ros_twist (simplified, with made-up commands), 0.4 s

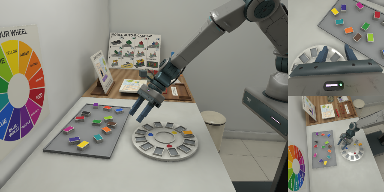R 702 87 91, 57 29 -77, 47 -88 2, 51. Base. Camera 721 806 463, -6 -93 -37, -100 5 4

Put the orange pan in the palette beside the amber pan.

twist: {linear: {x: 0.214, y: -0.016, z: -0.031}, angular: {x: -0.01, y: 0.02, z: 0.33}}
gripper: {position: 0.051}
cmd_vel: {linear: {x: 0.000, y: 0.000}, angular: {z: 0.000}}
